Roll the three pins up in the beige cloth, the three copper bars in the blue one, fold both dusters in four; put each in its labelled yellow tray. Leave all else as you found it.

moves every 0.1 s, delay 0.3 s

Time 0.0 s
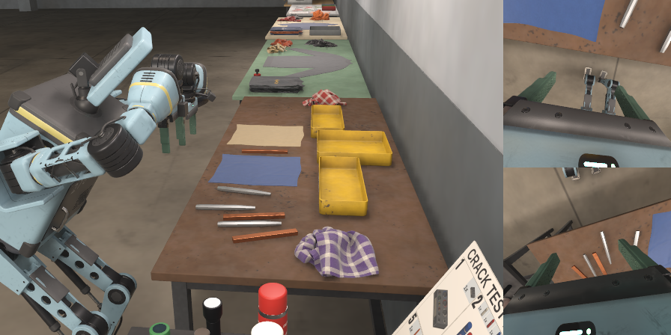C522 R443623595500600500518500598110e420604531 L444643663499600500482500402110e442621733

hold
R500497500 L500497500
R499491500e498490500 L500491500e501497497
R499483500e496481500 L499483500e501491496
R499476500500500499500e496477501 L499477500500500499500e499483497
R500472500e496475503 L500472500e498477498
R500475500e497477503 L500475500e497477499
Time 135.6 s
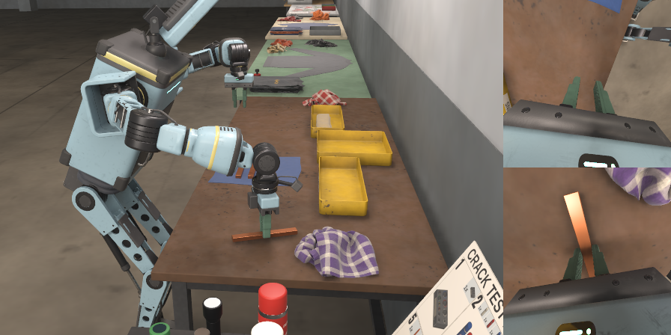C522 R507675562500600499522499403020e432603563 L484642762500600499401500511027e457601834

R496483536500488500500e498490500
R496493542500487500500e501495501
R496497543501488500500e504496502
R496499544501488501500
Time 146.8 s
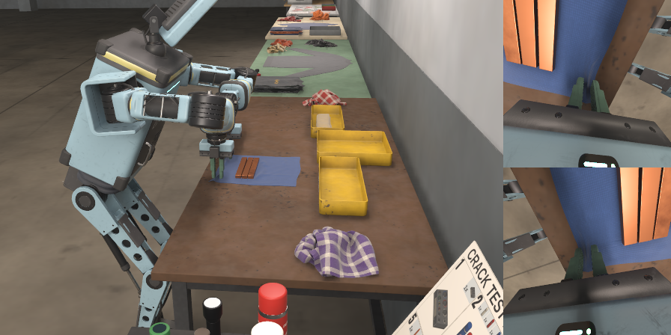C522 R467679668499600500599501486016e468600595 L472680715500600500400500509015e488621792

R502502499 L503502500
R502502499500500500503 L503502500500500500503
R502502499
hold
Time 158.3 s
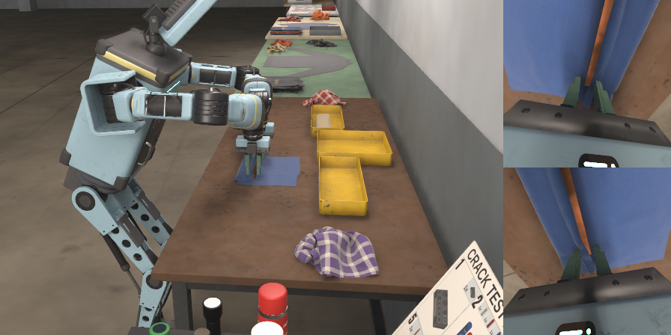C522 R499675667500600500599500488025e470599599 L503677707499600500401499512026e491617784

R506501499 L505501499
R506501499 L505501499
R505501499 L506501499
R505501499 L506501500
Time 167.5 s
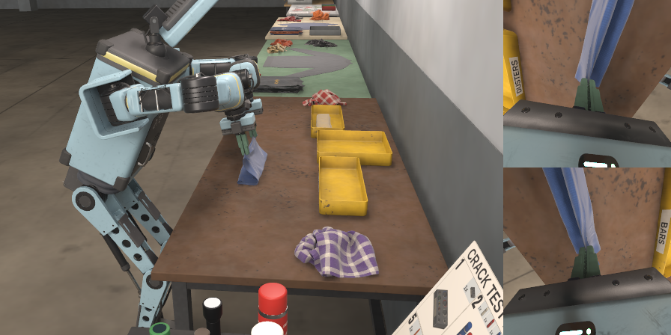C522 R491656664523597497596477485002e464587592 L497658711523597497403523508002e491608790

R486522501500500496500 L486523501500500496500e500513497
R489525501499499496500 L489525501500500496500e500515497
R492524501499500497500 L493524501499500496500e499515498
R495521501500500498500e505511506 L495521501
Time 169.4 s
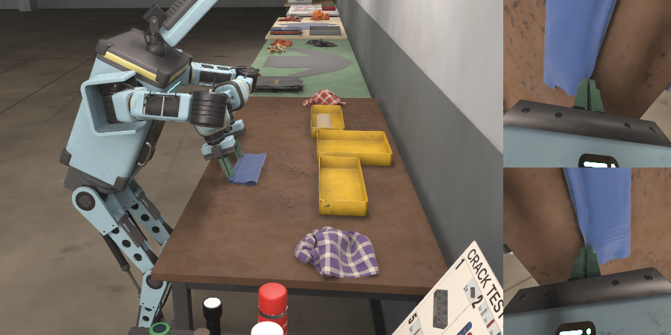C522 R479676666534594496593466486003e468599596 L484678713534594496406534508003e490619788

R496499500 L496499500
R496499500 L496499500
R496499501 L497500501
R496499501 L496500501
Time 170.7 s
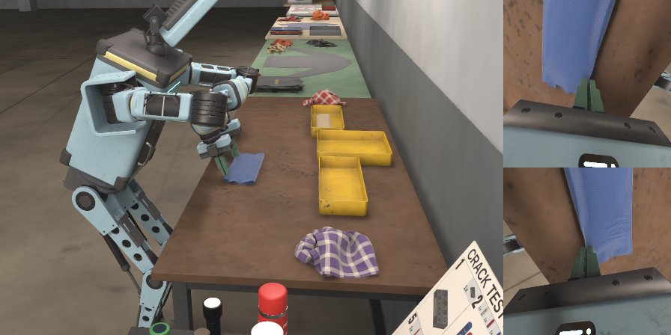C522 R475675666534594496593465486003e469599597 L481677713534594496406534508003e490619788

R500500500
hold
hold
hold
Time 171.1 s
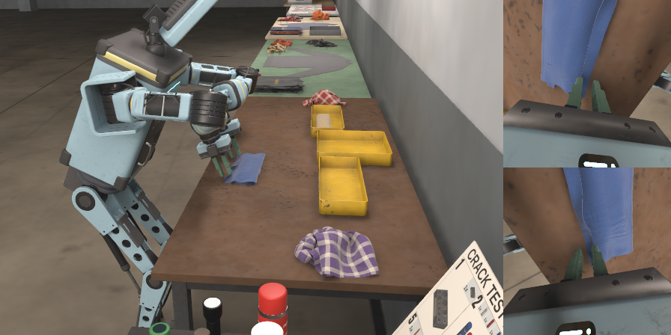C522 R475675666534594496593465486018e469599597 L481677713534594496406534508018e490619788

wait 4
R492496501 L493496503
R485491502500500502515 L487490506500500502508
R484482502501500508500 L489479512501501508500
R488476503501500514520 L494469518502501514514
R491476507501499515500e496481498 L499466525502499515500
R493480513502499513513e500485506 L501467531501496513516
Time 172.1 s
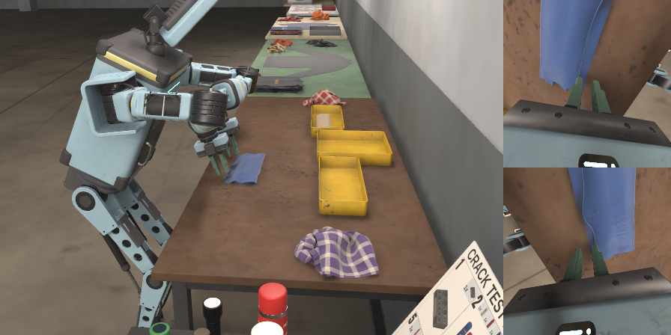C522 R472673666533594496593467486026e469598597 L478675714533594496406533508018e490619788

R495487520501499509500 L503471537501494509500
R497493525501500506512 L504475540500492506503
R498496528501500505500 L505477543500491505500
R498496528501499505513 L505477543500492505500
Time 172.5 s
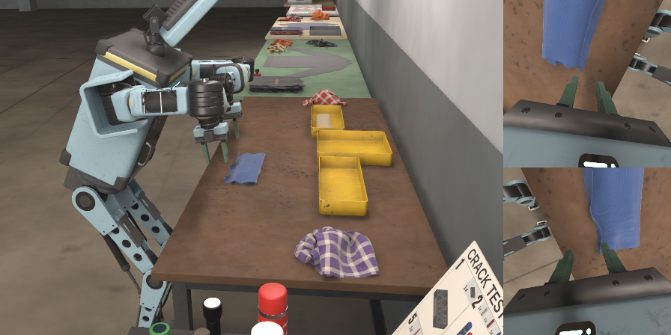C522 R467664669514599498598486486059e467591596 L477661724514599498401514506034e486610801

R498496527500499505500 L504477542501492505500
R498496526500499504506 L504478541501491504503
R499497522501499503500 L504482533500493504500e471492526
R499498516501500502500 L503487524500495503500e479494517
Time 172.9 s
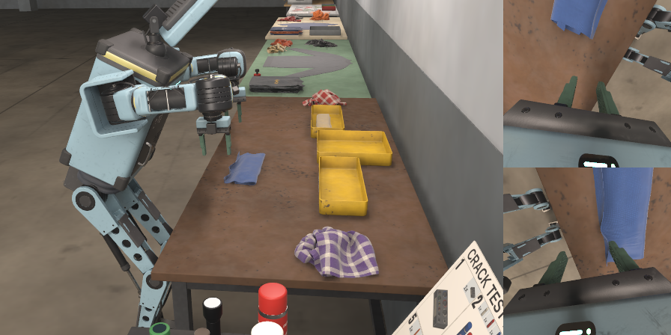C522 R466661681506600499599494487084e472591606 L479650742506600499400506495037e473604820

R499499508 L502493512e490496507
R500499502500500501500
L500500500
hold
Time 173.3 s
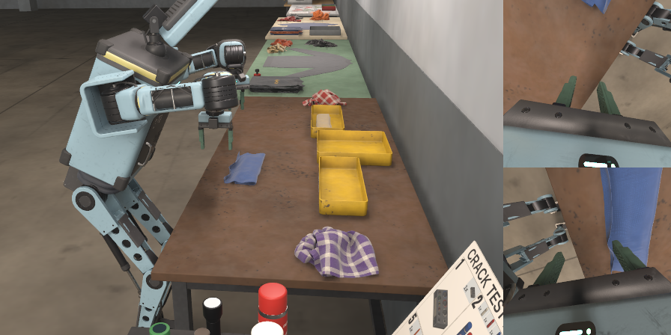C522 R465660690501600500599499488090e476591615 L480643757500600499401500484040e461601831

B501500500
B509500500
B524500500
B540500500
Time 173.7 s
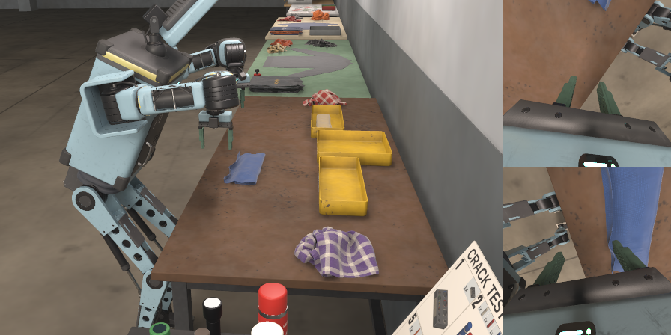C522 R465660691500600500599500488090e476591616 L481642758500600500401500484040e460601832

B550500500
B553500500
B548500500
B536500500
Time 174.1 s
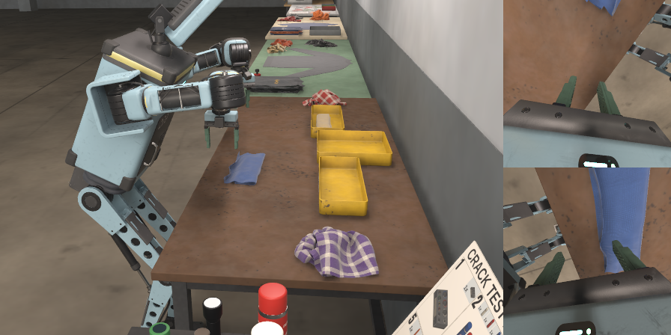C522 R474659690500600500599500488090e485591615 L489642757501600500401501484040e469601831

B519500500
hold
hold
hold
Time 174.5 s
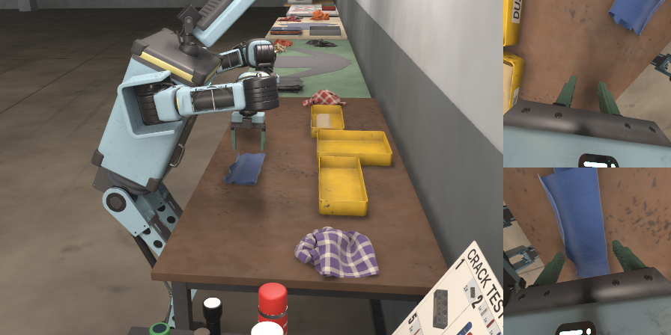C522 R496660687499600500599501488090e505591613 L511642754500600500401500484040e489601828

hold
hold
hold
hold
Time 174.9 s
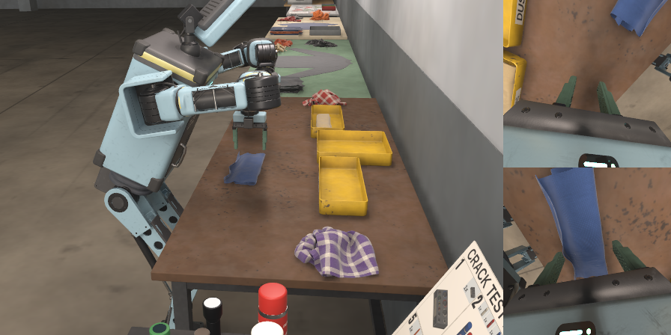C522 R495659687500600500599500488090e506591612 L510642754500600500401500484040e490601828

hold
hold
R501506500
R500513500
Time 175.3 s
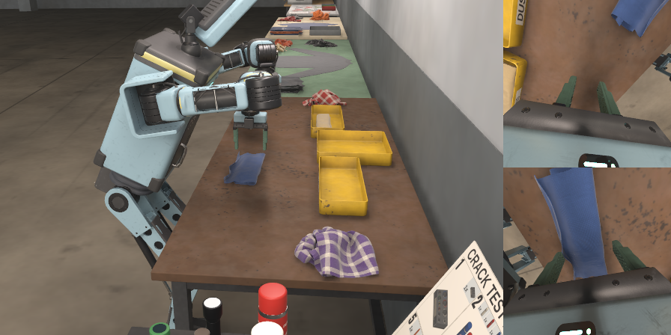C522 R496660687500600500599500488090e506591612 L511642754500600500401500484040e490601828

R500520500
R501526500
R501528500
R501527500
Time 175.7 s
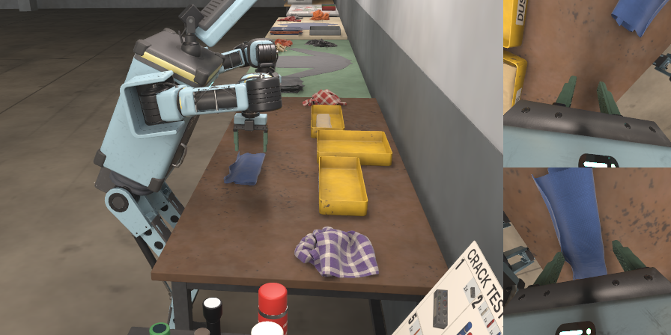C522 R496662687500600500599500488090e507593613 L511642754500600500401500484040e490601828

R501522500
R500516500
R500508500
hold
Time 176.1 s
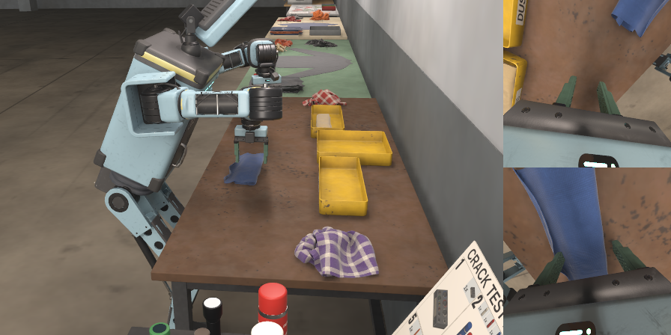C522 R497674687500600500599500488090e508600614 L511642754500600500401500484040e490601828

hold
R500500500500500500492
hold
hold
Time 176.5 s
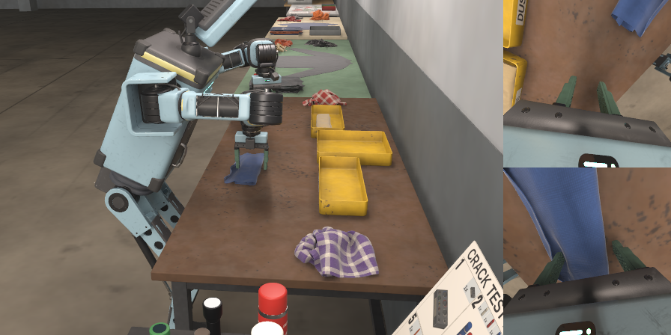C522 R497678687500600500599500488090e508603614 L511642754500600500401500484040e490601828

hold
R500500500500500500493
hold
R500500500500500500493
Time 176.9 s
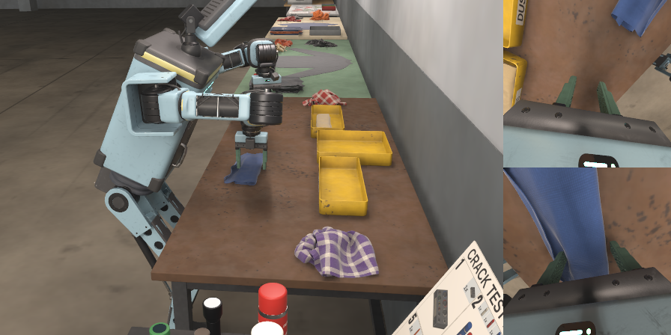C522 R497678687500600500599500488082e508603614 L511642754500600500401500484040e490601828

hold
R501500499500500499492
hold
R501500500500500500500
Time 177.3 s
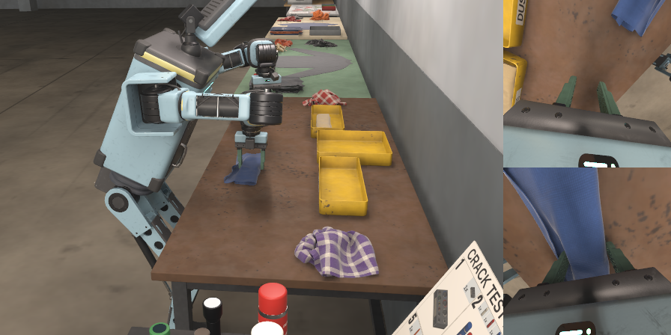C522 R496678687500600500599500488069e508603614 L511642754500600500401500484040e490601828

R501500500500500500490
R501500500500500500490
R501500500500500499490
hold
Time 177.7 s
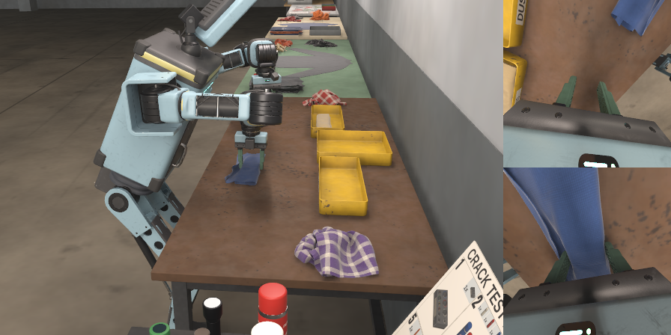C522 R496678687500600500599500488063e508603614 L511642754500600500401500484040e490601828

hold
R501500499500500500500
hold
R501500500
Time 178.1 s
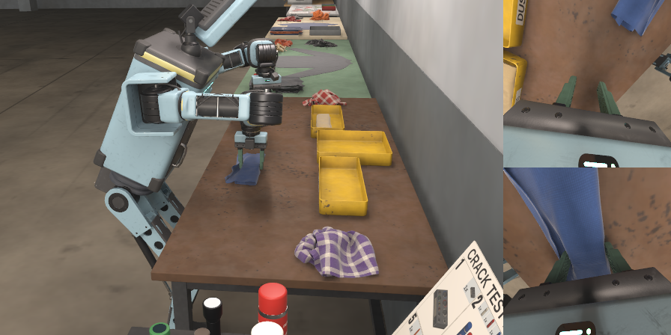C522 R496678687500600500599500488063e508603614 L511642754500600500401500484040e490601828

hold
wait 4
R501494500
R501487500
R501478500e499482497
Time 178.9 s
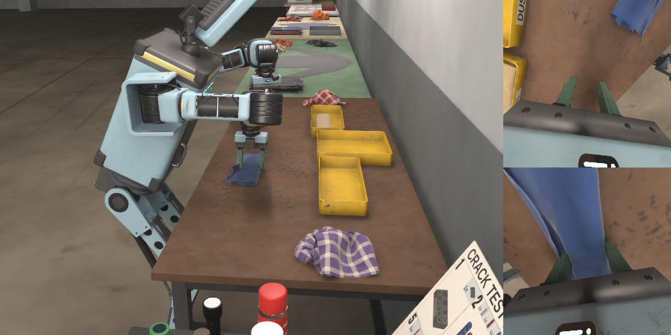C522 R496678687499600500599501488063e508603614 L511642754500600500401500484040e490601828

R501471500
R504466497500500499490
R507474493500500500490
R512482489
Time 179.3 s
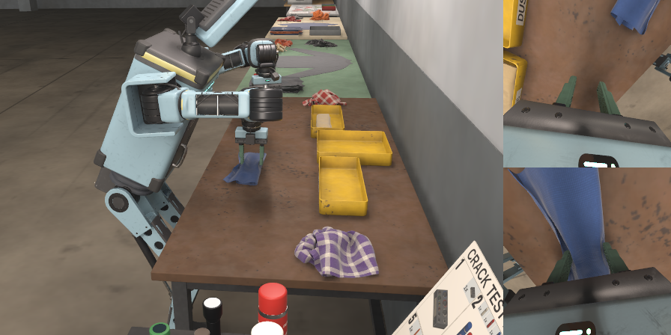C522 R497672687500600500599500488053e508600613 L511642754500600500401500484040e490601828

R509491492
hold
hold
hold
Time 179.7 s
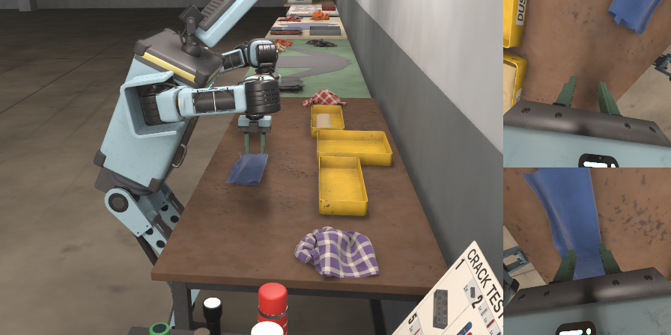C522 R501662684500600500599500488043e506593609 L511642754500600500401500484040e490601828

R500500500
B500497500
B500491500
B500484500
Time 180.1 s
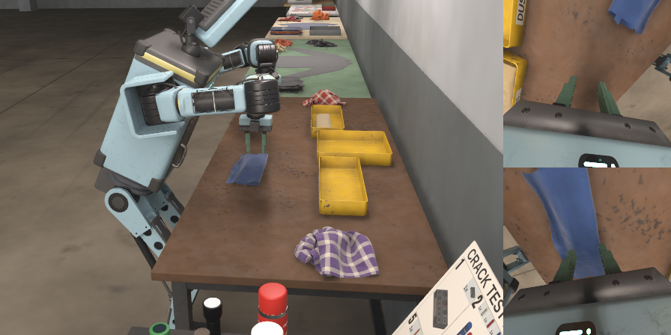C522 R501661684500600500599500488043e505593608 L511642754500600500401500484040e490601828

B500477500
B500472500
B501469500
B501468500
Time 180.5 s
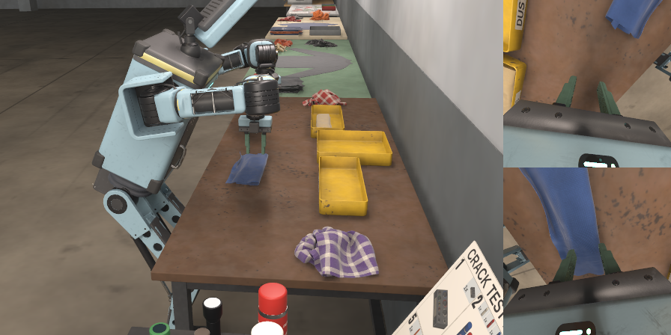C522 R500661680500600500599500488043e505593605 L511642750500600500401500484040e490601825

B500469500
B500472500
B500477500
B500483500
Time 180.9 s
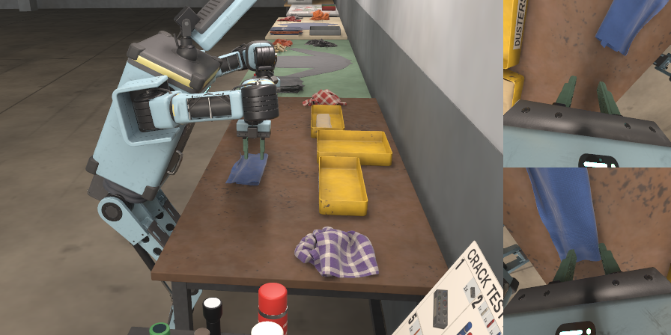C522 R499661666500600500599500488043e504593592 L509642736500600500401500484040e489601812

B500491500
hold
hold
hold
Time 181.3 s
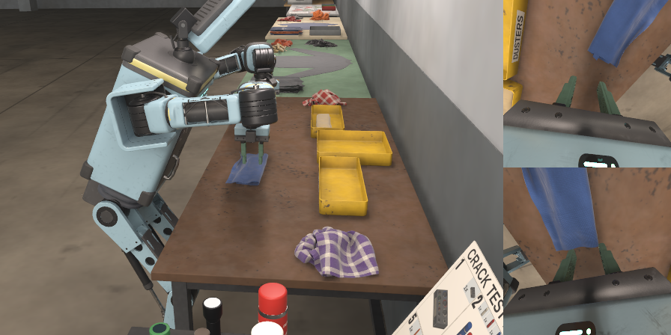C522 R498661656500600500599500488043e503593582 L508642727500600500401500484040e488601801

hold
hold
hold
hold
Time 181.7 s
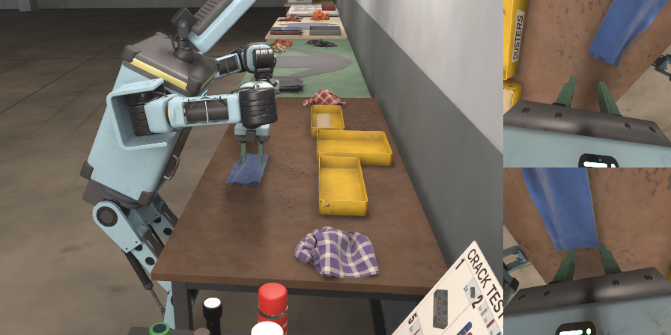C522 R498661657500600500599500488043e503593581 L508642727500600500401500484040e488601801

R500502503500500500507 L498507495500502500507
R499504505500500500520 L496514489500504500521
R499506508 L495523483500507500500
R499507511500500500519 L494529479500509500514
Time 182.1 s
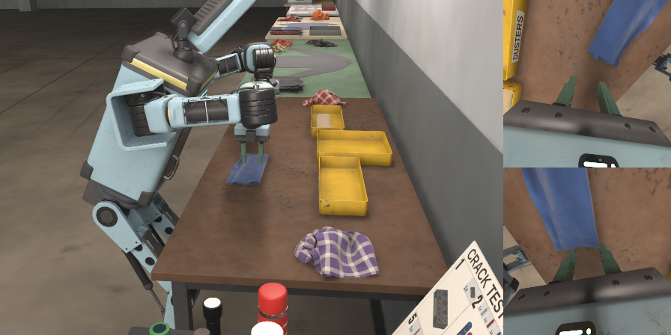C522 R498661657500600500599500488043e503593581 L508642727500600500401500484042e488601801

R499508513 L493531477500510500500
R499509513500500500513 L492531476500510500514
R499509512 L492531476500509500500
R499508511500500500506 L493530477500509500507
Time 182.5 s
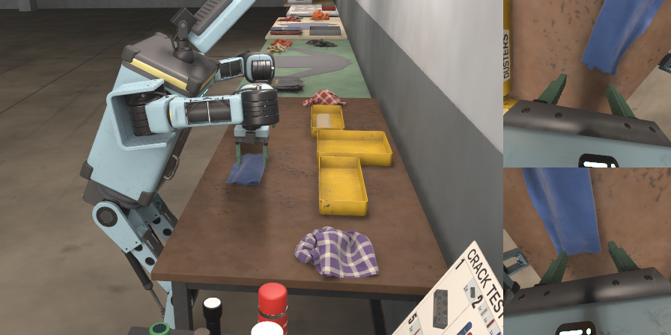C522 R497664661500600500599500488076e504594585 L506653719500600500400500495074e493605796

R499506509 L494525481500508500500e514512484
R499504507 L495518487499505500500
R500502504 L498509494499503500500
L499503498500501500500
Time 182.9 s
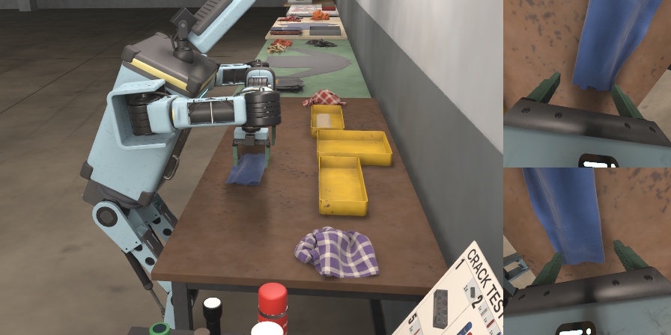C522 R497668666500600500599500488095e506597591 L502666709500600500400500509095e502612788

hold
hold
R499503500500501500503 L499503500
R498507501500501500505 L498506500500500500505
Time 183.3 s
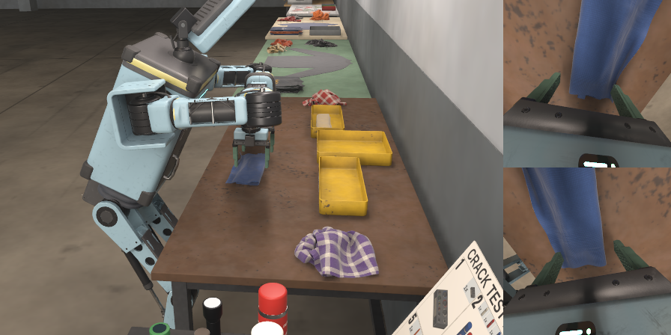C522 R497669667500600500599500488095e506598593 L501670707500600500401500513095e504615784

R496511501 L498510500
R496513501 L498513500
R497515500 L498515500
R498515500 L498515500
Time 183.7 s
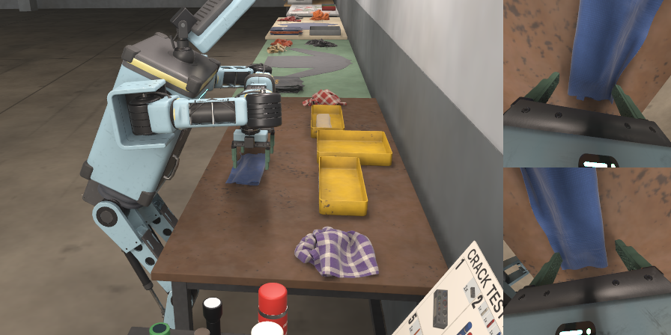C522 R496671668500600500599500487100e506599593 L501671706500600500401500513100e504615784

R500512500 L499512500
R500509500 L500508500
L501504500
R500501500
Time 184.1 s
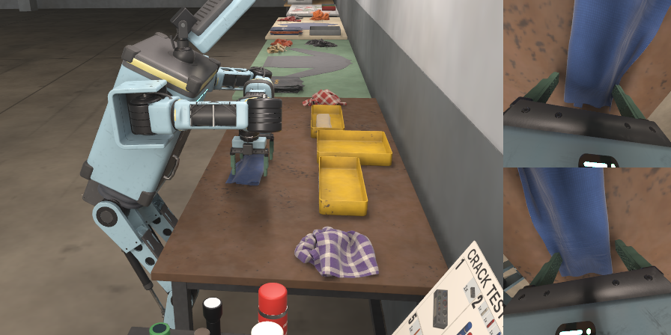C522 R495677668500600500599500487100e507602594 L500678706500600500401500513100e504619784

hold
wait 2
R500500500500500500492 L500500500500500500492
hold
hold
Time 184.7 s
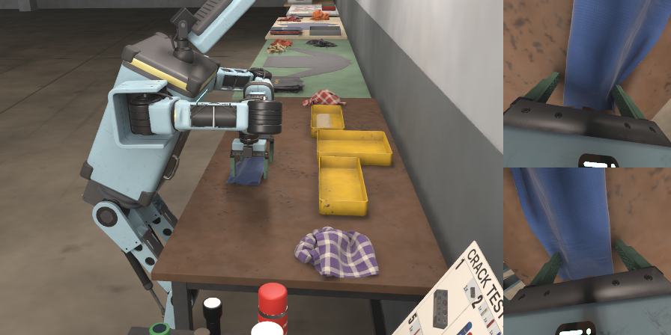C522 R495678668500600500599500487100e507604594 L500679706500600500401500513100e503620784

hold
R500500500500500500493 L500500500500500500493
hold
hold
hold
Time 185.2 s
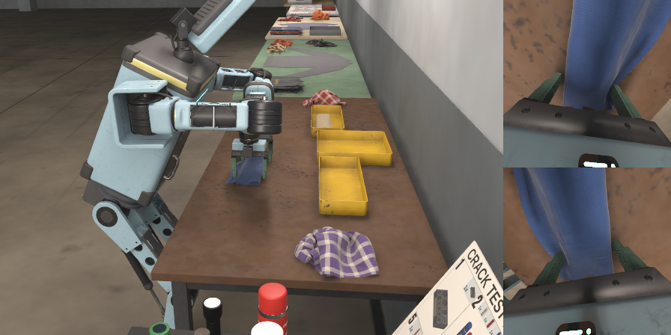C522 R495678668500600500599500487092e507604594 L500679706500600500401500513092e503620784

R500500500500500500492 L500501501500500500493
hold
L500500500
hold
R500500500500500500493 L500500500500500499492
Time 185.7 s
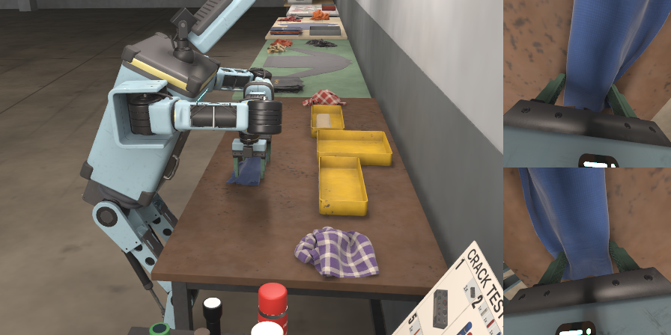C522 R495678668500600500599500487077e507604594 L500679707500600500401500513078e503620784

hold
hold
hold
R500500500500500500494 L500500500500500500494
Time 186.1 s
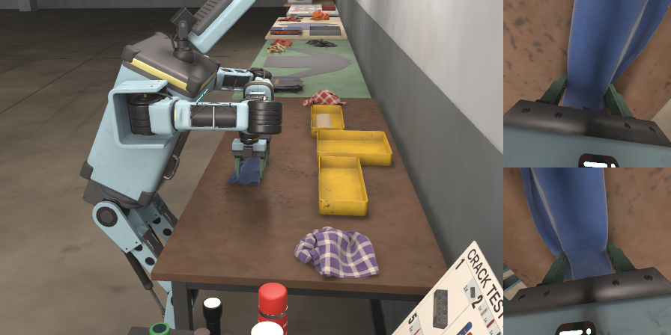C522 R495678668500600500599500487070e507604594 L500679707500600500401500513070e503620784

hold
hold
R500500500
R500500500500500500494 L500501500500500500494
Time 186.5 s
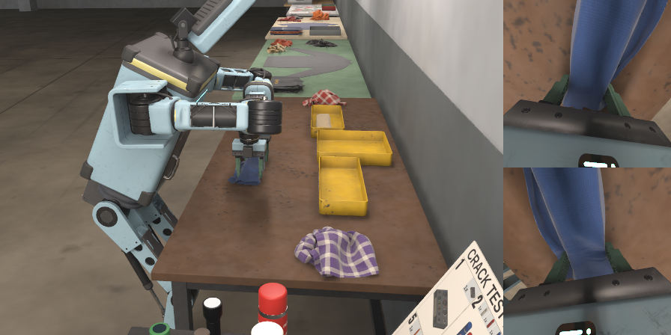C522 R495678668500600500599500487064e507604594 L500679707500600500401500513064e503620784

hold
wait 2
R500500500500500500490 L501500500500500500490
hold
R500500500500500500490 L500501500499500500490
